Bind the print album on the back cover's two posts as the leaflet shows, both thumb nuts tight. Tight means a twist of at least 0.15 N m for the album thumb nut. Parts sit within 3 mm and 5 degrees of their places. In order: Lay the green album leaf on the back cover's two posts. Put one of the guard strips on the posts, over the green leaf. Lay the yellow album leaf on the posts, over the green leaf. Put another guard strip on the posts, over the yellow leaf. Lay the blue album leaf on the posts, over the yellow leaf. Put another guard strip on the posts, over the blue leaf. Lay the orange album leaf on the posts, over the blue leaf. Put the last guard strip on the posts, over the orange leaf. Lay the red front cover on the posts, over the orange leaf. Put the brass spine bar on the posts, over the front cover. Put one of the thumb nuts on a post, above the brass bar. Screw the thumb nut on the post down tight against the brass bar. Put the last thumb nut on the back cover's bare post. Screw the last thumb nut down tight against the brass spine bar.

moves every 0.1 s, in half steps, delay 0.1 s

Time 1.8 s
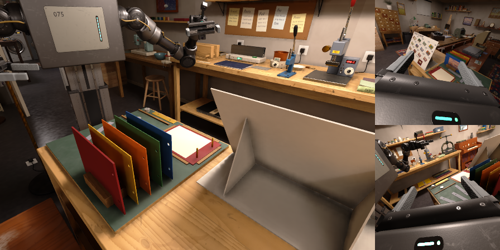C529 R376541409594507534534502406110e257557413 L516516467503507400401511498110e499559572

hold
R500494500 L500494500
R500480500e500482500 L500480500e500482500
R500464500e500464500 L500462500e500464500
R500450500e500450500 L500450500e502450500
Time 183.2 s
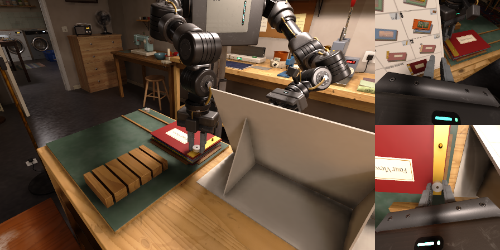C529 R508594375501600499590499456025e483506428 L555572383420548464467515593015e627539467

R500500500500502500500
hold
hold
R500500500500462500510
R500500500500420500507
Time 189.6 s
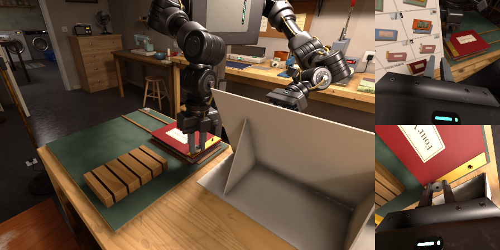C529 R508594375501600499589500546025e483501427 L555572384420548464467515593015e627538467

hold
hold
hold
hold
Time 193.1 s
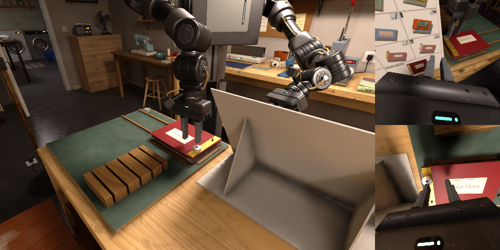C529 R503587382503600491417507555037e467488427 L555572383420548464467515593015e627538467

R459500565482462497500
R459498565482462495500
R459500565482462495500
R459498565482462497500
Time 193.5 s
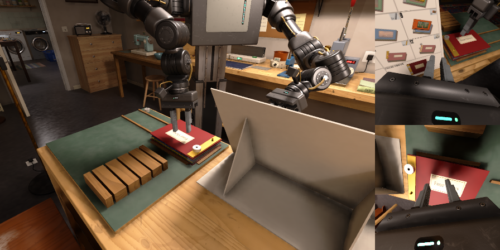C529 R495587394509598480406515531037e447485433 L555572384420548464467515593015e627538467

R461498565482464497500e406512549
R461498565482464497503e400530559
R461500563482462495500
R459500563482462497500
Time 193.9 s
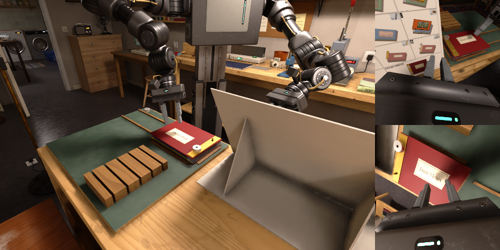C529 R487586407517594471402519504038e428487443 L555572384420548464467515593015e627538467

R461498563480462497500
R461498565480462497500
R461498567480462495500
R461498565482462495500
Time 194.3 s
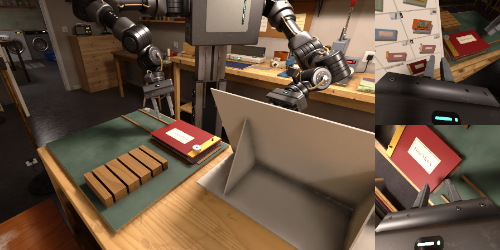C529 R480586418526590465404520479040e410492458 L554572383420548464467515593015e627538467

R459498567480462497500
R461498565480462497500
R461498567480462497500
R463496566480462497503
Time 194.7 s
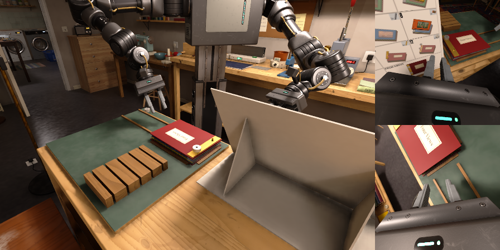C529 R472586433540584462415518450040e396495480 L554572384420548464467515593015e627538467

R461498567480462497500
R461498567482462497500
R461498569482462497500
R461498567480462497500e484482581
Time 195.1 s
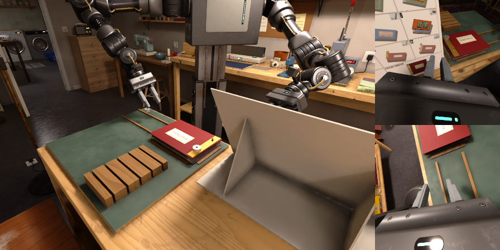C529 R464585446551578463431511429043e388494501 L554572384420548464467515593015e627538467

R463502566480462497500e491478566
R466508560484466497500e494482550
R475514546488474497500e498490528
R479522535490480497500e500494506
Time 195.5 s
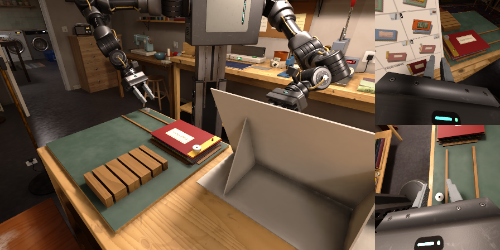C529 R457586459561572467450503413043e386491515 L554572384420548464467515593015e627538467

R489522519e499496490
R495520510498494500500e501500482
R502512504
hold
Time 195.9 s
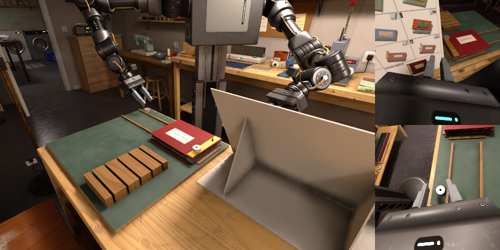C529 R455590462564570470457500410043e386490514 L554572384420548464467515593015e627538467

hold
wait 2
R498512498
R498524498
R498532498
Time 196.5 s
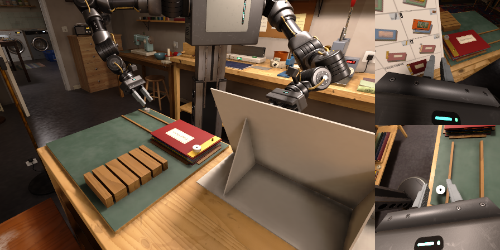C529 R455591462564571470457500410043e386490513 L554572384420548464467515593015e627538467

R498534498500500502500
R500528498
R500518500
R502508500
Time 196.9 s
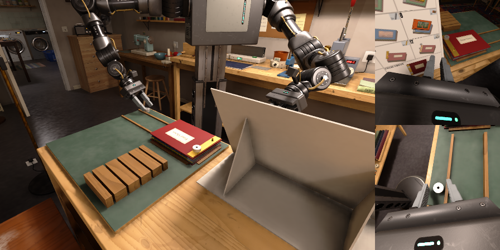C529 R454597462564571470457500410043e387493507 L554572383420548464467515593015e627538467

R500504500500500500500
hold
R500504500502500500466
hold
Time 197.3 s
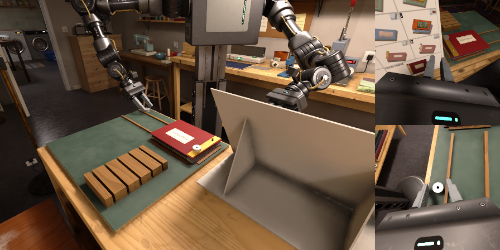C529 R454598462564571469457499410043e387493506 L555572384420548464467515593015e627538467

hold
hold
hold
R502504504
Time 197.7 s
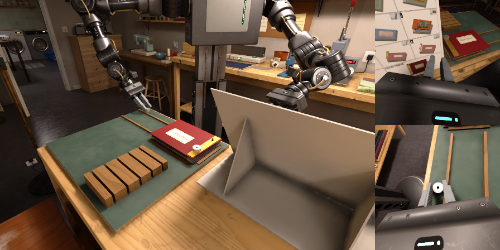C529 R454598461563571469457499410025e387493506 L555572384420548464467515593015e627538467

hold
hold
R502496504
R504488502
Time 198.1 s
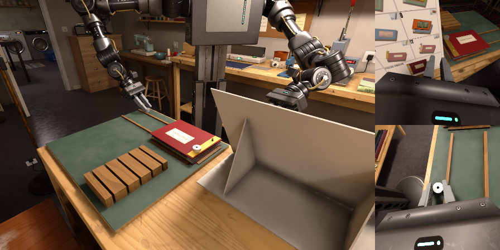C529 R454598461563571469457499410025e387493506 L555572384420548464467515593015e627538467

R513474489500504500500
R524468476500510500500
R539468455500520500500
R554472440500528500500
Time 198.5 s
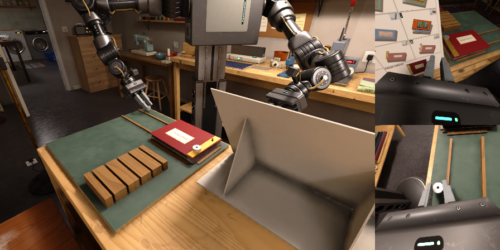C529 R457594460562571468454500411025e387492508 L554572384420548464467515593015e627538467

R572478423498534500500
R578486413498538500500
R583490408500542500500
R583490408500542500500
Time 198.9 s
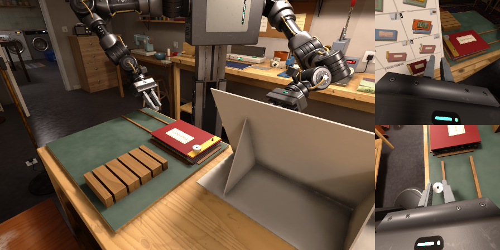C529 R469590446554571455436500423025e390497496 L554572384420548464467515593015e627538467

R583488410500542500500
R583488412498542500500
R583490412500542500500
R581492412500542500500
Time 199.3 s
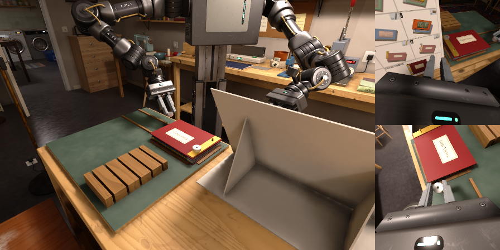C529 R486588427539571441417500444025e400506474 L554572384420548464467515593015e627538467

R576492417500538502500
R570492425500536502500
R565490428500534500500
R563488428500534500500e658476397
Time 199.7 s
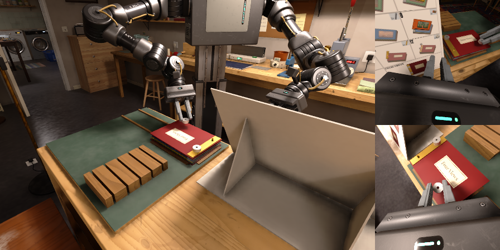C529 R501587411523571433405500468025e422508449 L554572383420548464467515593015e627538467

R559492430500534502500e660488415
R561494428500536502500e663498435
R559500432500536502500e652502455
R548506445500530500500e618502472
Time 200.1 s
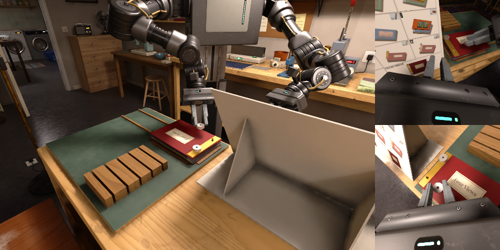C529 R514584397508570429401500489025e452505432 L555572383420548464467515593015e627538467

R533510462500522500500e581508488
R516514479502512500500e542510497
R505512492e518508501
Re502504502
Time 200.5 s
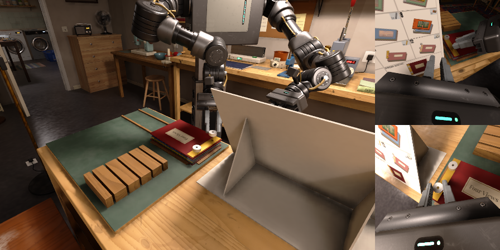C529 R522586388496570429400500505025e470506428 L555572383420548464467515593015e627538467

R500504500500500500500
R500500500
hold
hold
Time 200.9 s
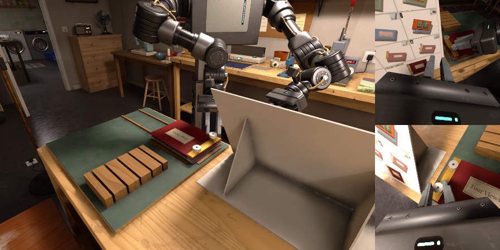C529 R522587388496571429400500506025e470507429 L554572384420548464467515593015e627538467

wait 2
R500502502
R500504502502500500500
R500508502
R500510502
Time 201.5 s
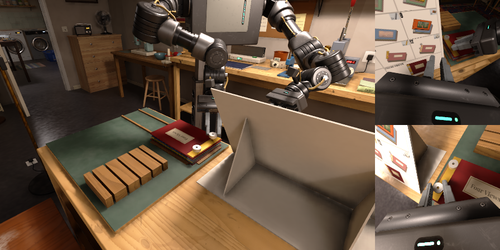C529 R522587388496571430400500506025e470507429 L555572384420548464467515593015e627538467

R500512502
R500510500
hold
R500500500
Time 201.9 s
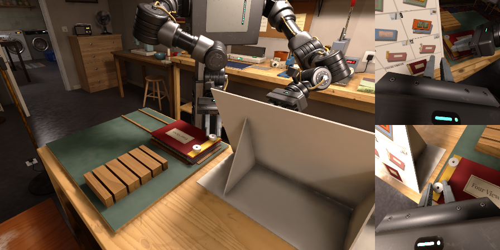C529 R522589388496571430400500506024e470508429 L555572384420548464467515593015e627538467

hold
hold
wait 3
R500500500500500500512
hold
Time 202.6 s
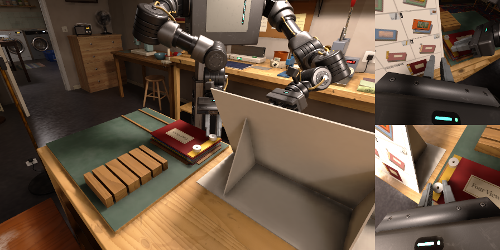C529 R522589388496571430400500506024e470508429 L555572384420548464467515593015e627538467

hold
hold
hold
R500500502502502498500
R500500502506504498500
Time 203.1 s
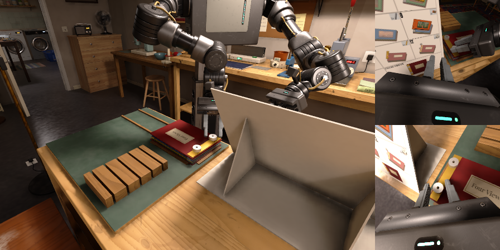C529 R522589388496571430400500506036e470508429 L555572384420548464467515593015e627538467

R500502502514508497500
R500504500525512494500
R500506500531514492500
R498506500533516492500
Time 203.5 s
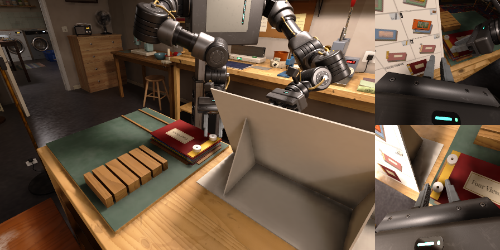C529 R522590388494579439401502512036e470508429 L555572384420548464467515593015e627538467

R500506502533516490500
R500504504535518490500
R500504504535516492500e508484497
R500502504533516492497e521472493
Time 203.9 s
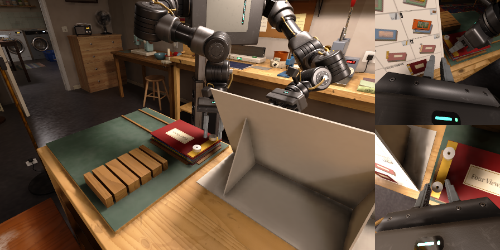C529 R521591389494591460403504524036e470506428 L554572384420548464467515593015e627538467

R502504502533516492500
R502502502533518490500
R500502504535518490500
R502502504533516490500e526496498
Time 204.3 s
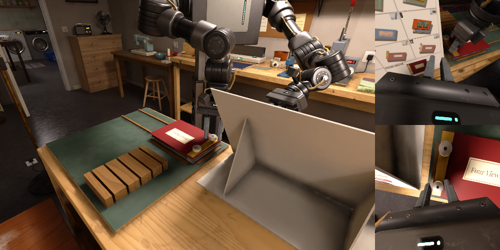C529 R522592389495598479406503534033e474503427 L555572384420548464467515593015e627538467

R502502504528514494500
R502500502520510495500e528492498
R502500502512506497500
hold
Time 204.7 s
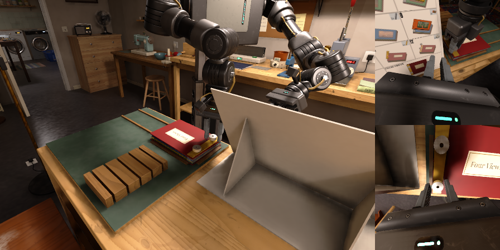C529 R522592390499600500410500544033e479502427 L555572383420548464467515593015e627538467

hold
R498500500500500500481
hold
hold
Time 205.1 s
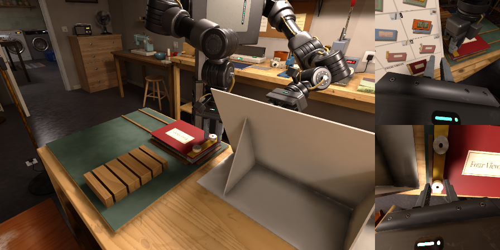C529 R522592390500600501410500544030e480502427 L554572384420548464467515593015e627538467

hold
hold
hold
R502500500498546500500e500482498
R502500500498592500500e502482496
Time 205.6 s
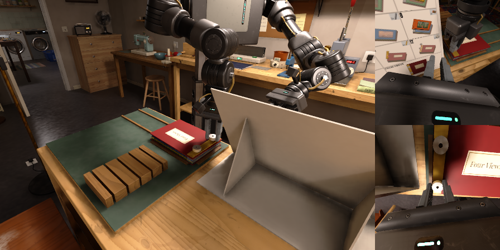C529 R522592390500600501410499544024e480502427 L554572384420548464467515593015e627538467

R502500500500618500500e502492498
R502500500500620500500e500498500
R502500500500622500500e500500500
R502500500500622500500e500500500
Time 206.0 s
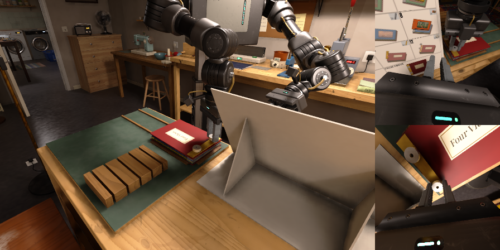C529 R522592390500600500460500591024e480499427 L554572384420548464467515593015e627538467

R502500500500622500500e500500500
R502500500500622500500e500500500
R502500500500622500500e500500500
R500500500500622500500e502500498
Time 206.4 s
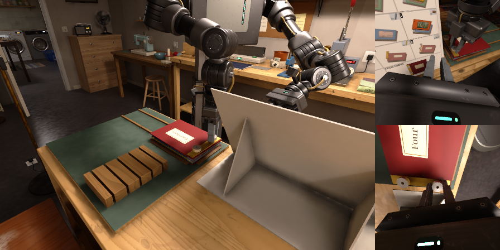C529 R522592390500600500550500587024e480499427 L554572384420548464467515593015e627538467

R500500500500622500500
R500500500500622500500e502502498
R500500500500622500500
R500500500500614500500
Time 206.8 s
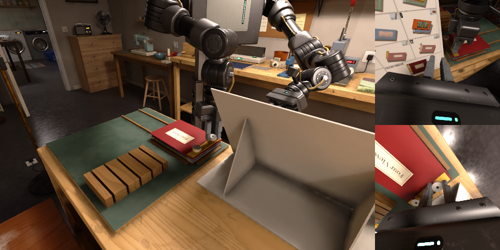C529 R522592390500600500598500521024e480500427 L555572384420548464467515593015e627538467

R500500500502576500500
R500500500502534500500
hold
hold
